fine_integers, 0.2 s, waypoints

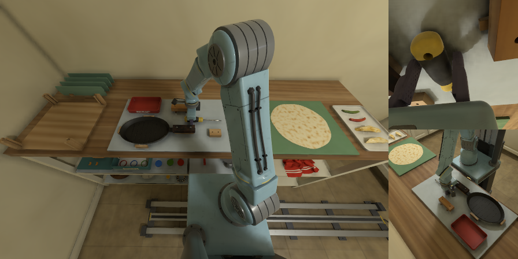R 473 203 33, 0 1 -100, 100 -1 0, 46. Camera 11 185 590, 55 0 -83, 1 -100 0
47339,20288,3324,-22272,-22035,-45,4599

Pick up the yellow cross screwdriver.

47041,20286,2924,-22265,-22042,-45,4599
